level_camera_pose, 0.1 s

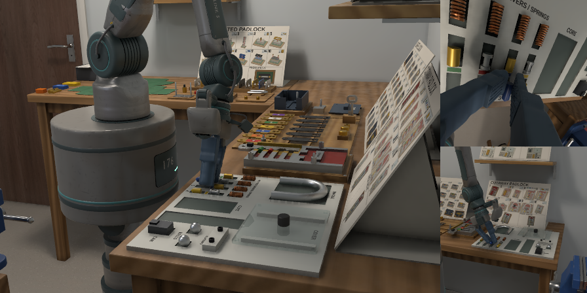R -38 396 1067, -14 90 -40, -29 -43 -86, 10. Base. Camera 423, -1 29 96, 100 3 0
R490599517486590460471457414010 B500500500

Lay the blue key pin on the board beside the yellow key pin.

R490599517486590460471457414008
